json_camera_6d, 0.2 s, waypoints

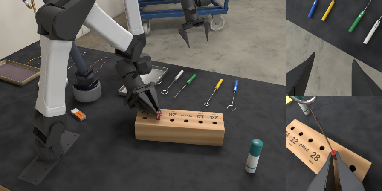R 39 45 780, 47 85 -23, -82 33 -46, 10. L 223 -218 1109, 28 96 7, -91 25 32, 75. Camera 557, -3 -83 -56
{"right": {"position": [0.039, 0.045, 0.780], "rotation": [0.315, -0.401, -0.860, -0.825, 0.333, -0.457], "gripper": 0.010}, "left": {"position": [0.223, -0.218, 1.109], "rotation": [-0.288, 0.154, -0.945, -0.914, 0.249, 0.319], "gripper": 0.075}}

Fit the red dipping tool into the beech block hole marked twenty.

{"right": {"position": [0.040, 0.045, 0.781], "rotation": [0.309, -0.396, -0.864, -0.824, 0.341, -0.452], "gripper": 0.021}, "left": {"position": [0.223, -0.218, 1.109], "rotation": [-0.288, 0.154, -0.945, -0.914, 0.249, 0.319], "gripper": 0.075}}
